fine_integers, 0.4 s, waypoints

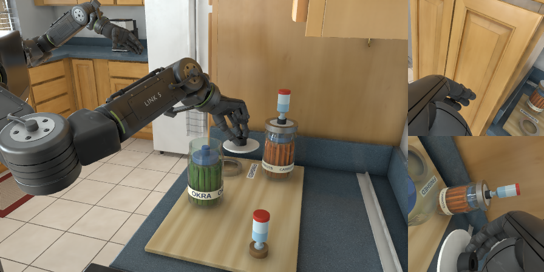R 616 -311 219, 40 -36 -84, 75 66 7, 19, tips 13 24 104, 20 55 106, 5 56 105, -8 35 48, -18 35 43. L 435 248 360, 18 -78 -60, -94 -32 13, 81, tips 13 10 103, 18 -89 104, 3 -89 105, -11 -90 102, -24 -88 86. Base. Camera 322 -952 509, 29 88 -38, 95 -31 0
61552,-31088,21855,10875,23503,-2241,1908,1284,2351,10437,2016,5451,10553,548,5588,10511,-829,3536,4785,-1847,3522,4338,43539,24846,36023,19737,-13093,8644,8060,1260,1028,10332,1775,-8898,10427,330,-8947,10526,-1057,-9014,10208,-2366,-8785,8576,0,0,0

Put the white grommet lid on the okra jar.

56364,-23098,21855,9364,24127,-1833,495,1357,3206,10235,1969,5118,10408,496,5158,10396,-829,3637,4682,-1788,3410,4431,43615,24902,36041,19740,-13098,8658,8060,1260,1028,10332,1775,-8898,10427,330,-8947,10526,-1057,-9014,10208,-2366,-8785,8576,4,-37,10
